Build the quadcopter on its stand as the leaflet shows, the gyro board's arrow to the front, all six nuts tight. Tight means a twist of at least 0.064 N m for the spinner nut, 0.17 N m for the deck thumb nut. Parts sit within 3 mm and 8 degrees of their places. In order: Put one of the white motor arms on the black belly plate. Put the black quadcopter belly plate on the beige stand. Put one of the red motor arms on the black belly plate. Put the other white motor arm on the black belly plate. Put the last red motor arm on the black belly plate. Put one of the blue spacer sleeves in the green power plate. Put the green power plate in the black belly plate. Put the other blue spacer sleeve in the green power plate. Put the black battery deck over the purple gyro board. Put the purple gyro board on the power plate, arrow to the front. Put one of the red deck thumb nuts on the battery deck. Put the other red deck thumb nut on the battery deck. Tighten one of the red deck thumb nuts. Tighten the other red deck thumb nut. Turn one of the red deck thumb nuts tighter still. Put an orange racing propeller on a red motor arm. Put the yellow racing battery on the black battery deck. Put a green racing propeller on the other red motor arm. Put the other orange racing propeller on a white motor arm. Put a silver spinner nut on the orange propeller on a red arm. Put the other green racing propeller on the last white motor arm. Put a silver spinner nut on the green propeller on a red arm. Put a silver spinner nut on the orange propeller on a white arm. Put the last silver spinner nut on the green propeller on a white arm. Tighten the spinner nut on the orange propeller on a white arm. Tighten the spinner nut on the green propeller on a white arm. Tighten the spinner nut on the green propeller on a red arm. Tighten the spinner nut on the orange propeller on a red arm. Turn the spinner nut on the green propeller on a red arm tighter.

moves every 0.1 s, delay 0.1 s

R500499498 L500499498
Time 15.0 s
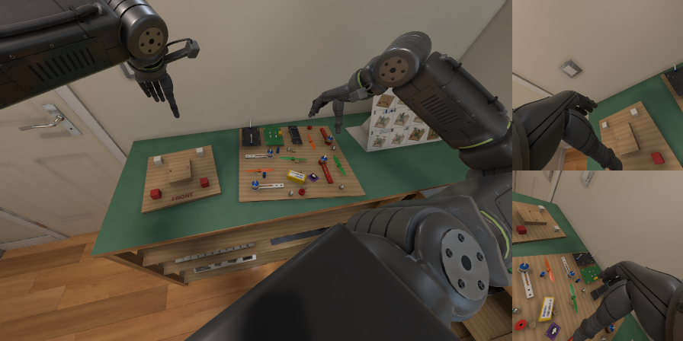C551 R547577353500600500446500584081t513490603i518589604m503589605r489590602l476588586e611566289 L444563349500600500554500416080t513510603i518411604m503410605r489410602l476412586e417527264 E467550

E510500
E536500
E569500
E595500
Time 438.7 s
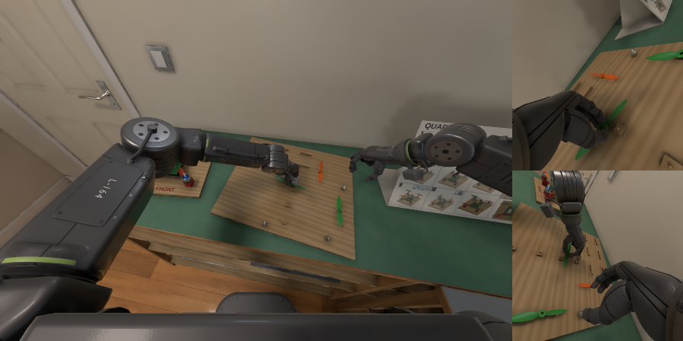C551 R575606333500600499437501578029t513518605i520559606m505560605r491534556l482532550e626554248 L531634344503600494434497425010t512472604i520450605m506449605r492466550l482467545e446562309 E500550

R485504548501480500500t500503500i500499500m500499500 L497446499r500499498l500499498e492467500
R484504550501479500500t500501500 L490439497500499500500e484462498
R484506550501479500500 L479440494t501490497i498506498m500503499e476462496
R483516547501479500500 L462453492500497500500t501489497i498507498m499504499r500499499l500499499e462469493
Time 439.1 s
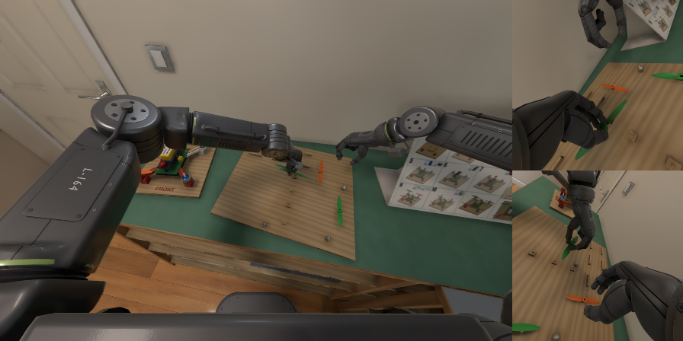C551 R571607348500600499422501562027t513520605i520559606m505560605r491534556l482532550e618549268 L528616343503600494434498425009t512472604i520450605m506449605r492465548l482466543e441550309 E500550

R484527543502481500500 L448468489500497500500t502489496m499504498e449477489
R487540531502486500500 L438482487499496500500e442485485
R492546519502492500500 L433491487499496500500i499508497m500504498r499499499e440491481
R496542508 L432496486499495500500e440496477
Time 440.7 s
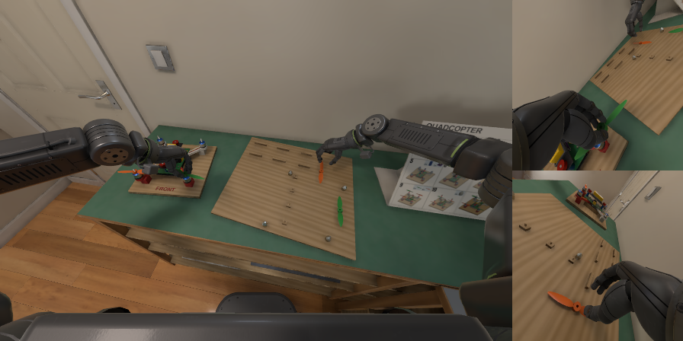C551 R567628361500600500411500546027t513520605i520559606m505560605r491534556l482532550e607560285 L439605327505600495452498412009t512472604i520451605m505450604r491464547l482465543e373552255 E500550

L437499487499496500500
L448499489499496500500
L461499492
L478500495
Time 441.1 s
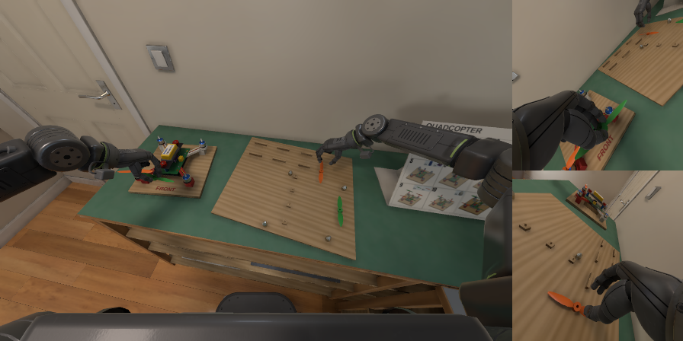C551 R567628362500600500411500546027t513520605i520559606m505560605r491534556l482532550e607560286 L421604324506600495456498410009t512472604i520451605m505450604r491464547l482465543e370558241 E500550

L490500497t501491498m500503499
Lt501493499i498506498m500502500
hold
Lt501492498
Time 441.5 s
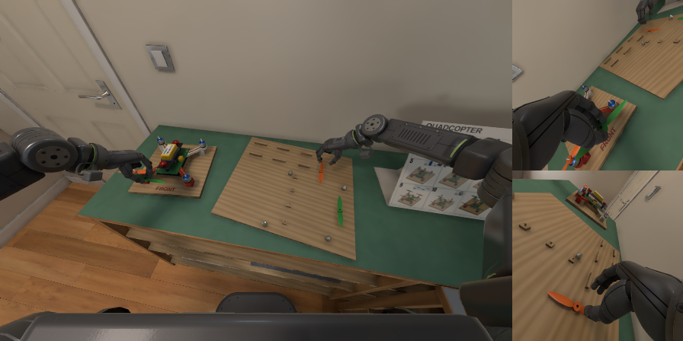C551 R567628361500600500411500546027t513520605i520559606m505560605r491534556l482532550e607560285 L418605323506600495456498410010t512472605i520451605m505449605r491464547l482465543e370559239 E500550

Li499506498
hold
L501499499
R501499499
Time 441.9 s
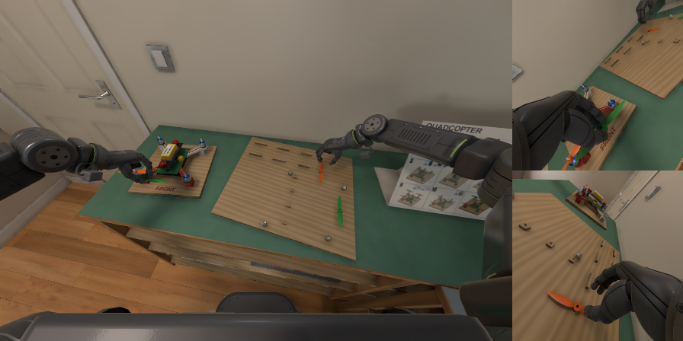C551 R567628361500600500411500546027t513520605i520559606m505560605r491534556l482532550e607560285 L418605323506600495456498410009t512472605i520451605m505449605r491464547l482465543e370559239 E500550

hold
hold
L501500499
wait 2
R500508499
R500516498
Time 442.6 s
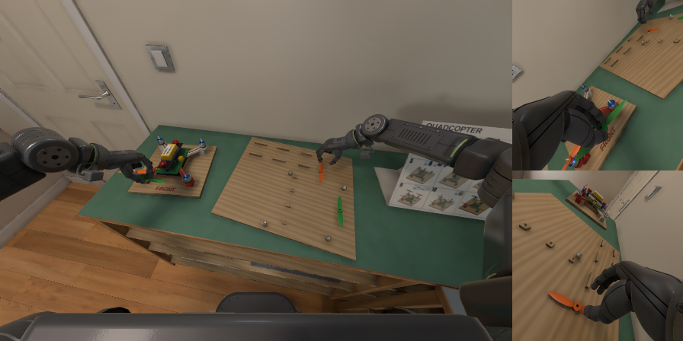C551 R567629362500600500411500546027t513520605i520559606m505560605r491534556l482532550e607561285 L418605323505600495456498410009t512472605i520451605m505449605r491464547l482465543e370559239 E500550

R500522498 L500499499
R500523499
R500522499
R499519499
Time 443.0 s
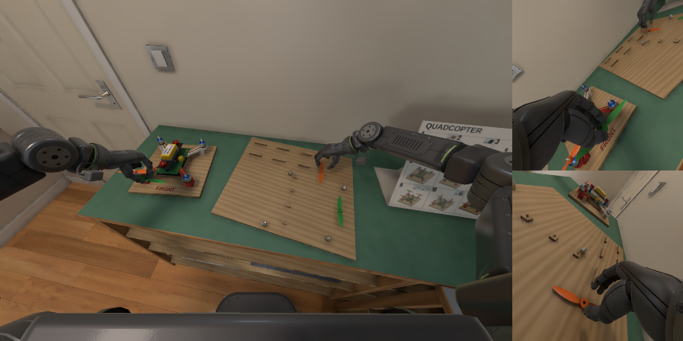C551 R567637361500600500411500546027t513520605i520559606m505560605r491534556l482532550e606565286 L418605323505600495456498410009t512472605i520451605m505449605r491464547l482465543e370559239 E500550

R500516499e494506505
R500514498e495505504
R500510499
hold
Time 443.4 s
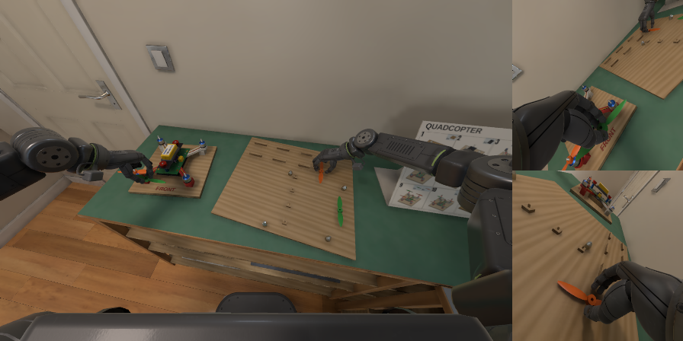C551 R567642361500600500411500546027t513520605i520559606m505560605r491534556l482532550e604567287 L418605323505600495456498410009t512472605i520451605m505449605r491464547l482465543e370559239 E500550

hold
Rt500503500i500496500m500497500
Rt500506500i500494500m500495500
Ri500494500m500495500
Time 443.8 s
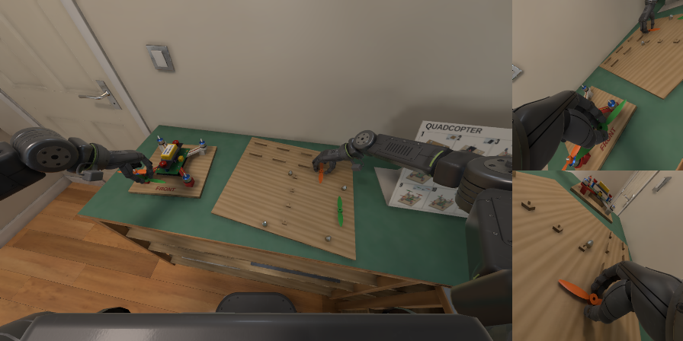C551 R567642362500600500411500546020t513523605i520555606m505556605r491534556l482532550e604567288 L418605323506600495456498410009t512472605i520451605m505449605r491464547l482465543e370559239 E500550

Rt500506500i500494500m500495500
Rt500506500i500494500m500495500
Rt500506500m500495500
Rt500503499i500498499m500499499
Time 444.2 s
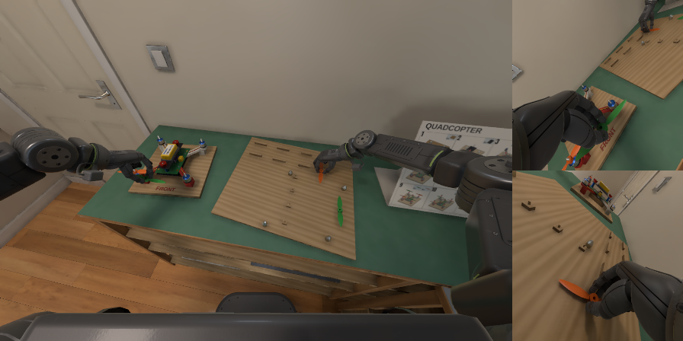C551 R567642362500600500411500546012t513526605i520549606m505552606r491534556l482532550e604567288 L418605323506600495456498410009t512472605i520451605m505449605r491464547l482465543e370559239 E500550

Rt500507498i499497499m500498499r500500499l500500499
Rt501512496i499495498m500496498r500500497l501500498
Rt501513496i499494498m500495498
Rt501508497i499496498m500496498l501501498
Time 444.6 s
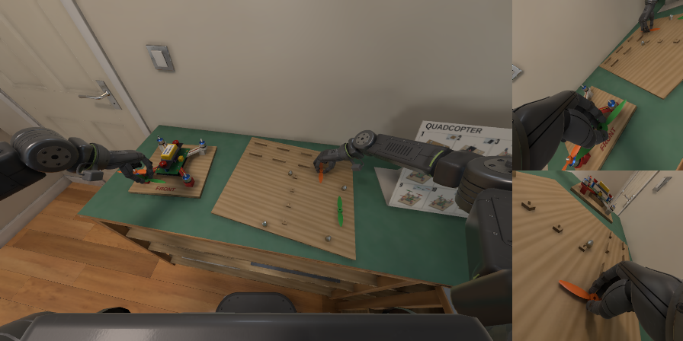C551 R567642361500600500411500546009t513528605i520549605m505552605r491534553l482533548e604567288 L418605323505600495456498410009t512472605i520451605m505449605r491464547l482465543e370559239 E500550

Rr500500498l501500498
Rr500500498
Ri499496499r500500498l500500498
hold
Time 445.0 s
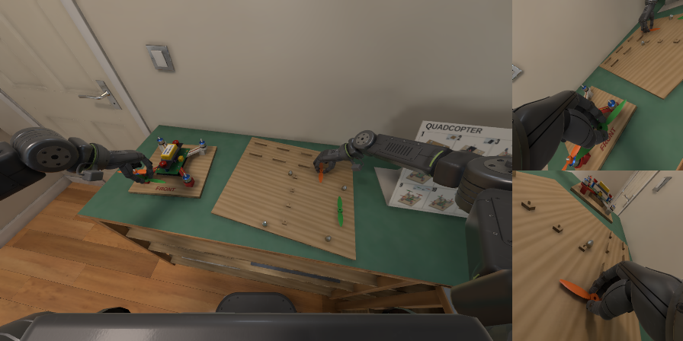C551 R567642361500600500411500546010t513528604i520549605m505551605r491534551l483533546e604568288 L418605323505600495456498410009t512472605i520451605m505449605r491464547l482465543e370559239 E500550

Rr500500498l500500498
R501498499
R501492499
R500485499t500508498r500501498l500501499
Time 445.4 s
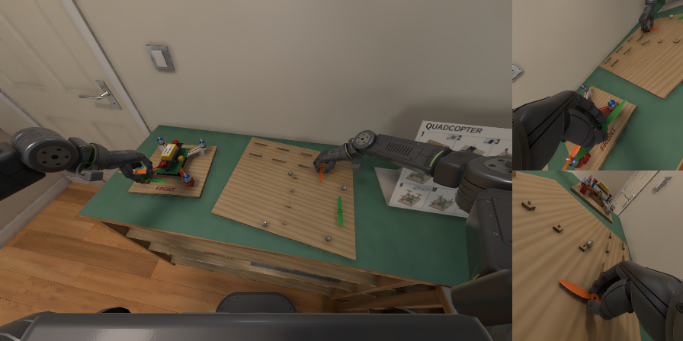C551 R567642361500600500411500546010t513528604i520549605m505551605r492534550l482533545e604567287 L418605323505600495456498410009t512472605i520451605m505449605r491464547l482465543e370559239 E500550

R500478499
R500471499
R500460499
R500449499e507475495
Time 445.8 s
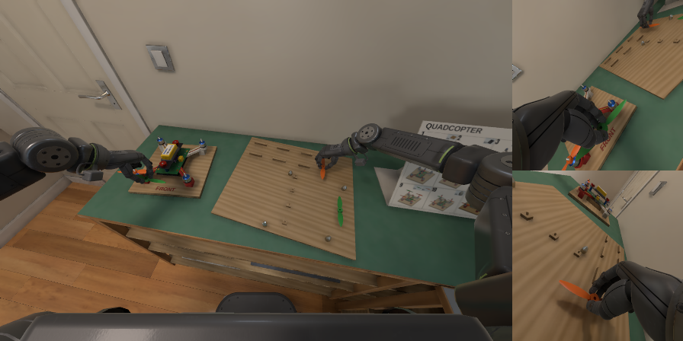C551 R567632361500600500411500546010t513528604i520549605m505551605r492535548l482534544e607562286 L418605323506600495456498410009t512472605i520451605m505449605r491464547l482465543e370559239 E500550

R500442499e506473494
R501442498t501510497r500501499l500501499e504472496
R500452498t501511496i499495498m499495498
R500464499
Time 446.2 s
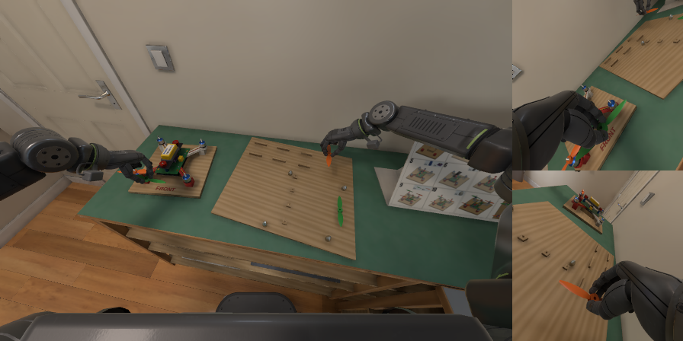C551 R567613361500600501411500546009t513528604i520549605m505551605r492535547l482535543e609553283 L418605323506600495456498410009t512472605i520451605m505449605r491464547l482465543e370559239 E500550

R500480499r500501499
Rt500507498i500496499m500496499
R501497499
hold
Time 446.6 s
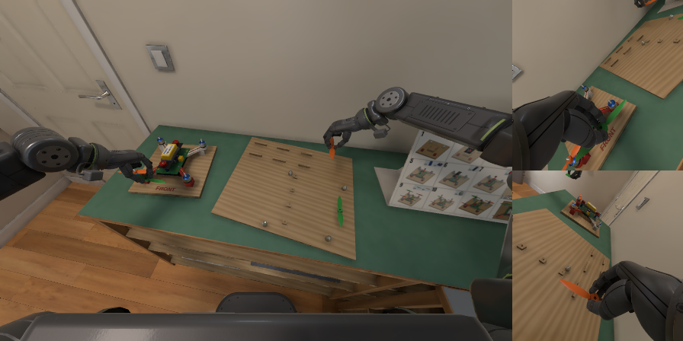C551 R567608361500600500411500546009t513528604i520549605m505552605r492536547l482535543e609551283 L418605323505600495456498410009t512472605i520451605m505449605r491464547l482465543e370559239 E500550

hold
B500501501
B502508506
Lt502493498m500503498 B505522515
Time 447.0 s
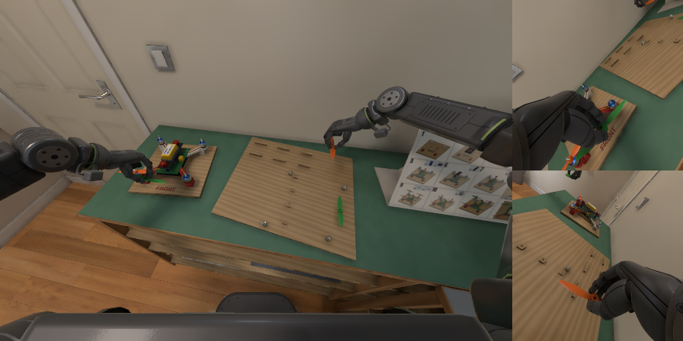C550 R567608362499600500411499546009t513528604i520549605m505551605r492536547l482535543e608551283 L418604323505600495456497410009t512472605i520451605m505449605r491464547l482465543e368559239 E500550

B508536525
B511547533
B512552537
R498499499500500499500 B511552537
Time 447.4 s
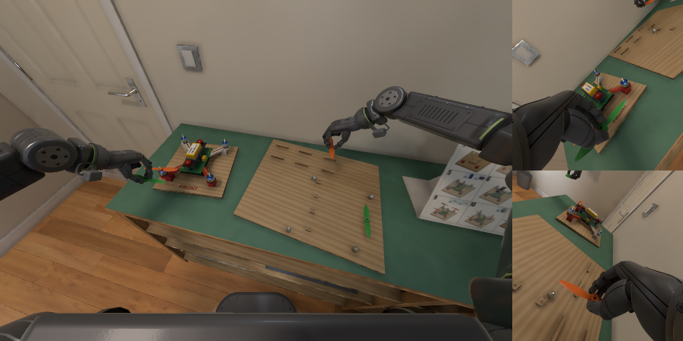C551 R567608362500600500411500546009t513528604i520548605m505551605r492536547l482535543e609551283 L418605323506600494456497410010t512473605i520451605m505450604r491464547l482465543e370559239 E500550

B510546533
B508536526
R505500497 B505521516
hold
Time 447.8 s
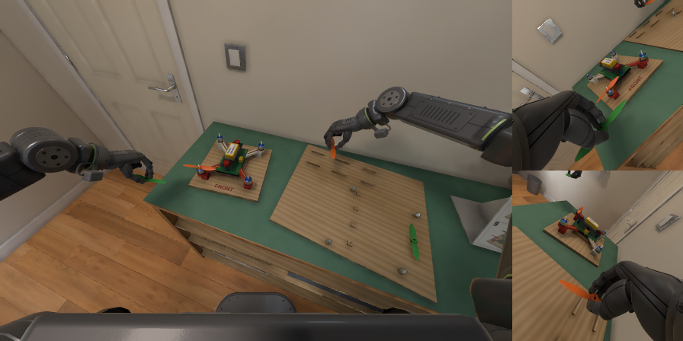C551 R568608361501600500411501546009t513528604i520549605m505551605r492536547l482535543e612551282 L420605323506600495456498410010t512473605i520451605m505450604r491464547l482465543e372559239 E500550

Lm500501500
hold
hold
hold
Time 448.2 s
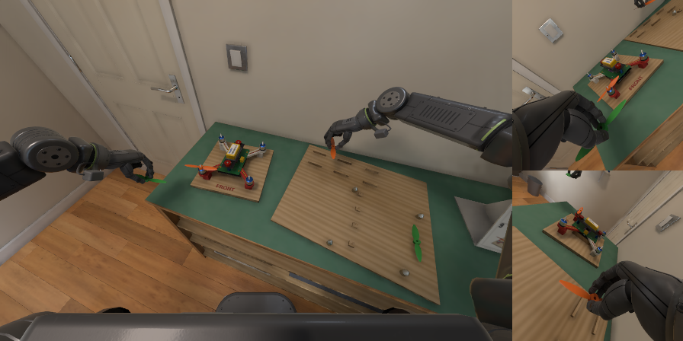C551 R567609361500600500411500546009t513528604i520548605m505551605r492536547l482535543e608551283 L418604323505600495456497410010t512472605i520451605m505449605r491464547l482465543e368559239 E500550

hold
Rt502507499m500495498
hold
Lt501492498i499507498m500502499
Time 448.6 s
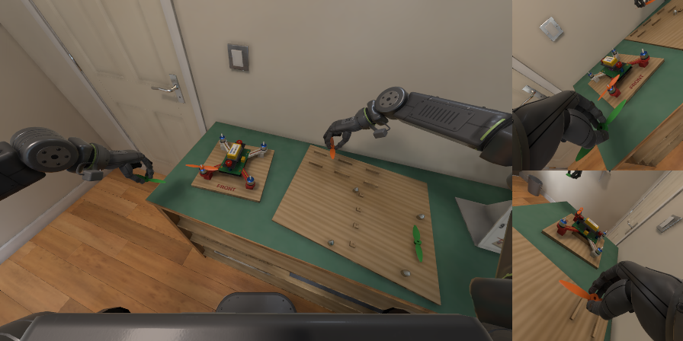C551 R567608361500600500411500546009t513528605i520548605m505551605r492536547l482535543e609551283 L418605323506600495456498410010t512472605i520451605m505449605r491464547l482465543e370559239 E500550

hold
Rt500508497m500497498 Lt501491497
hold
hold
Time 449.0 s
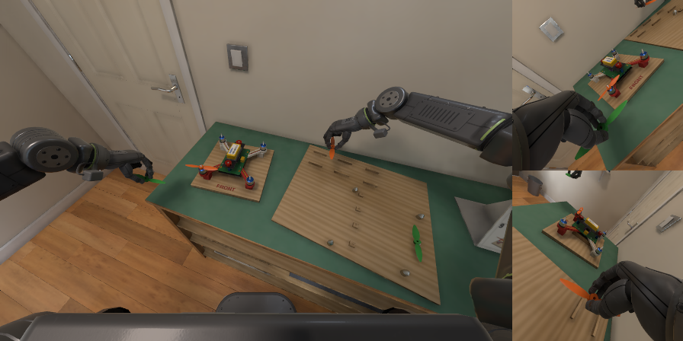C551 R567608361500600500411500546009t514528604i520548605m505551605r492536547l482535543e609551283 L418605323506600495456498410009t512472604i520451606m505449605r491464547l482465543e370559239 E500550

R494499501500505500500
R486499505500511500500
R472499510500520500500
R460499515501528500500
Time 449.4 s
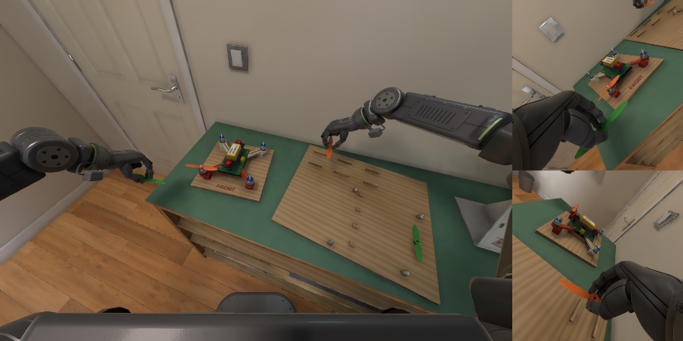C551 R561608364501600499419501559009t513528604i520548605m505551604r492536547l482535543e608549284 L418604323505600495456498410009t512472604i520451606m505449605r491464547l482465543e369559239 E500550

R451499518501535500500t500509498m500496499
R446498519501538500500t500510497i498495498m500495498e466476525
R444498520501539501500t500511497e460482528
R444498520501539501500e455494531
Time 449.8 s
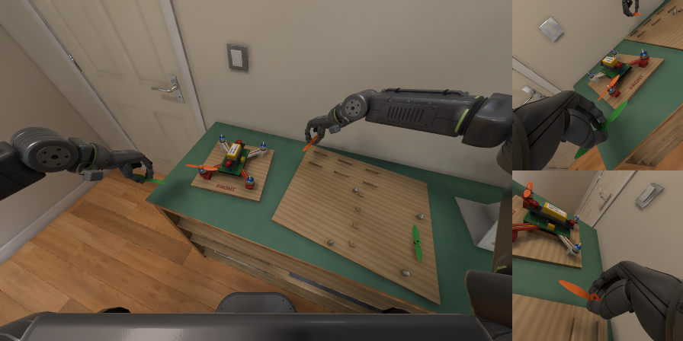C551 R543609371501600498453502588009t513528604i519548605m505551605r492536547l482535543e598542292 L418605323505600495456498410009t512472604i520451606m505449605r491464547l482465543e370559239 E500550

R444498521502540500500e447497532
R444498521502541500500e438497531
R445499522502541500500e429500530
R445499522502540500500e422505526
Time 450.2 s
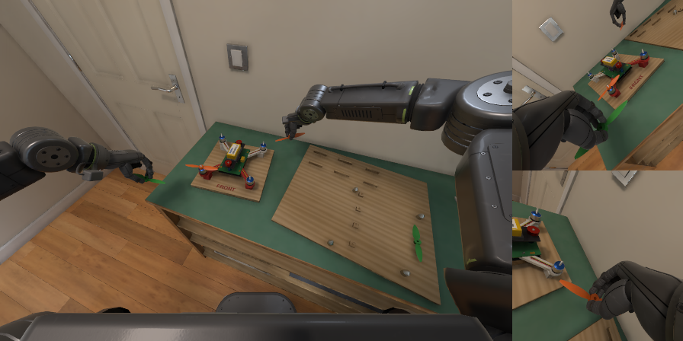C551 R526608378500600498494502600009t513528604i519548605m505551605r492536547l482535543e578540302 L418604323505600495456497410009t512472604i520451606m505449605r491464547l482465543e370559239 E500550

R446505521502539500500e420520522
R449512518501537500500e416532517
R462519512501528500500
R477522506501517499500
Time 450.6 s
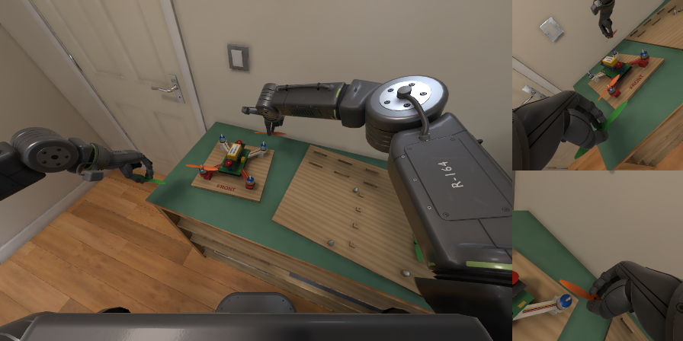C551 R509612385500600499536501593009t513528604i519548605m505551605r492536547l482535543e552548308 L419605323506600495456498410009t512472604i520451606m505449605r491464547l482465543e370559239 E500550

R490518501501508499500
R498511499
R501506499t501507498i500497499m500496499
R501504499
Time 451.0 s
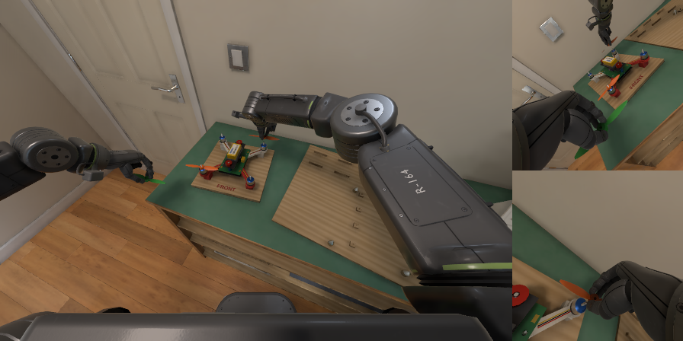C551 R506617386500600500543500590009t513528604i520549605m505551605r492536547l482535543e546553309 L419605323505600495456498410009t512472604i520451606m505449605r491464547l482465543e370559239 E500550

hold
R501502498t500507498m500496498
R501502498
R501502498 Lt503492498i498507497
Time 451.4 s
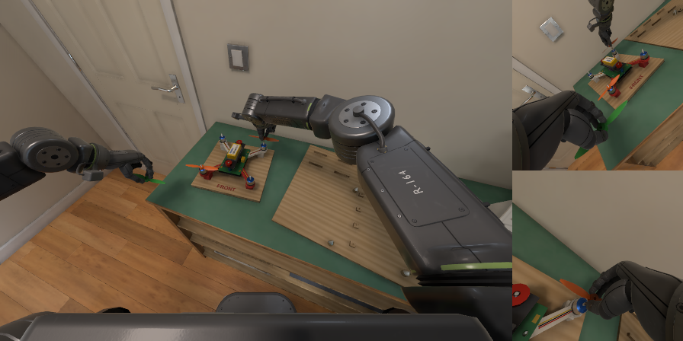C551 R506618386501600500542500591009t513528604i520549605m505551605r492536547l482535543e546554309 L419605323506600495456498410009t512472604i520451606m505449605r491464547l482465543e370559239 E500550

R501502499
hold
hold
hold
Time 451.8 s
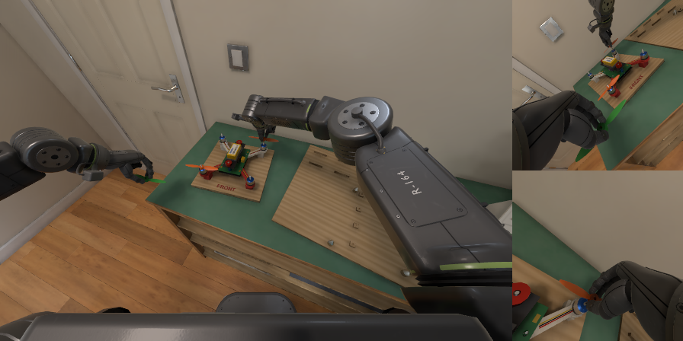C551 R506619386501600500542500591009t513528604i520549605m505551605r492536547l482535543e545554309 L419605323506600495456498410010t513472605i520451605m505450605r491464547l482465543e370559239 E500550

hold
Lt501491497
Li499508497
Lt501490497m500503499
hold
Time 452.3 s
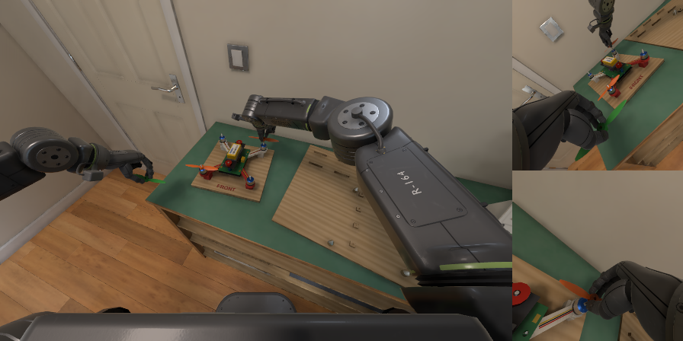C551 R506619386501600500542500591009t513528604i520549605m505551605r492536547l482535543e545554309 L419605323506600495456498410009t512472604i520451605m505450605r491464547l482465543e370559239 E500550

hold
hold
Lt502492498i498507498m500502499
R502499498 Lt502493498i498506498
hold
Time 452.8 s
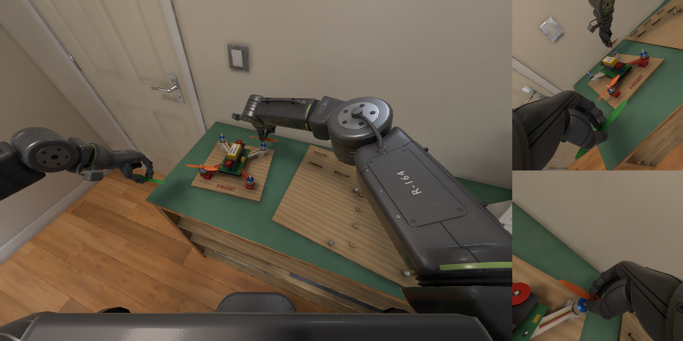C551 R506619386501600500542500591009t513528604i520549605m505551605r492536547l482535543e545554309 L419605323506600495456498410009t512472604i520451605m505450605r491464547l482465543e370559239 E500550

hold
Lm501501500
hold
hold
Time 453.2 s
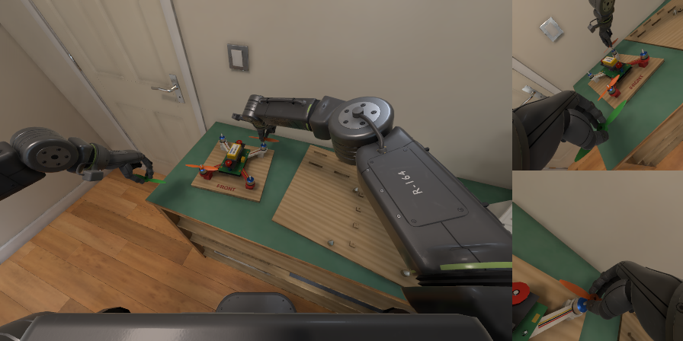C551 R507619386501600500542500591009t513528604i520549605m505551605r492536547l482535543e546554309 L419605323506600495456498410010t512473604i519451605m505450605r491464547l482465543e370559239 E500550

R502500498500501501500 Lt502491498m500502499
R502501498501503501500
R502503498501504501500
R501504498500504500500
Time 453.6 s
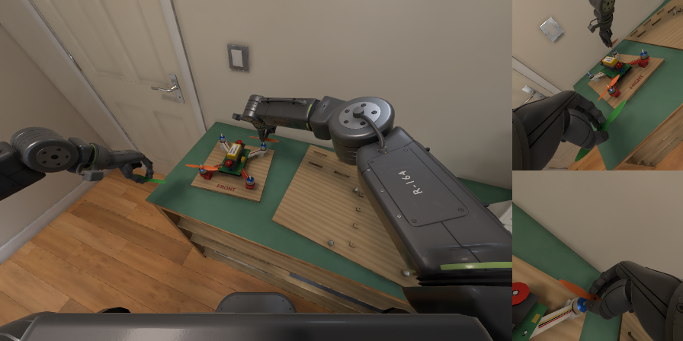C551 R507619386500600500544500590009t513528604i520549605m505551605r492536547l482535543e546554309 L419605323506600495456498410010t512473605i519451605m506450605r491464547l482465543e370559239 E500550

R501505498500502500500 Lt501490497i499507497
R501505498
R502506498
R502506499 Lt502490497m500503499
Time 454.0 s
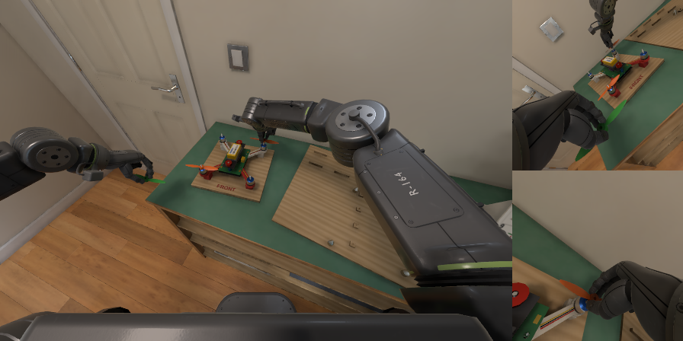C551 R507621385500600500546500589009t513528604i520549605m505551605r492536547l482535543e545556309 L419605323506600495456498410009t512472604i520451605m506449605r491464547l482465543e370559239 E500550

R501506499
R501506499
R501506498
R501506498
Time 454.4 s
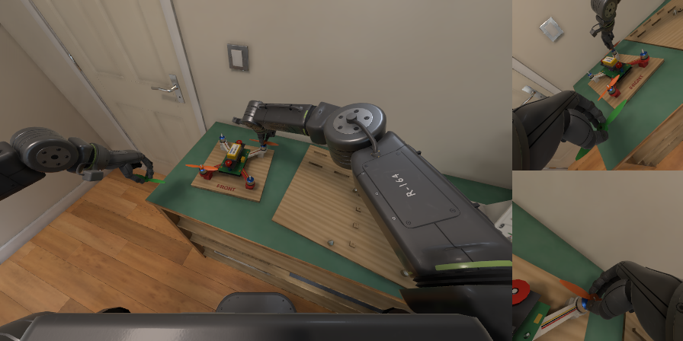C551 R507624385500600500546500589009t513528604i520549605m505551605r492536547l482535543e544557309 L419605323506600495456498410009t512472604i520451605m506449605r491464547l482465543e370559239 E500550

R501505498
hold
hold
Rt501506498
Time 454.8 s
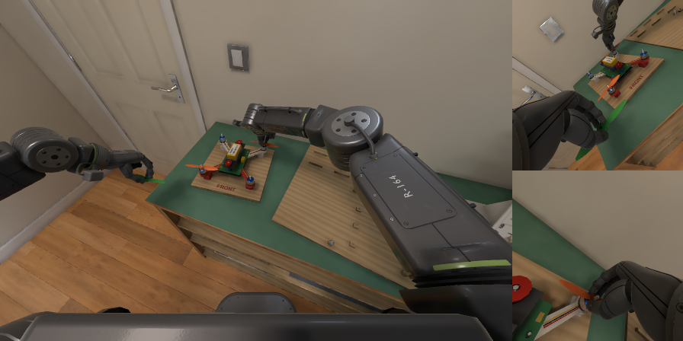C551 R507625385500600500546500589010t513528604i520549605m505551605r492536547l482535543e544558309 L419605323506600495456498410009t512472604i520451605m506449605r491464547l482465543e370559239 E500550

Rt500503500i500499500m500499500
Rt500499500i500501500m500501500
Rt500499500
Rt500498500i500502500m500502500
Rt500498500i500503500m500502500
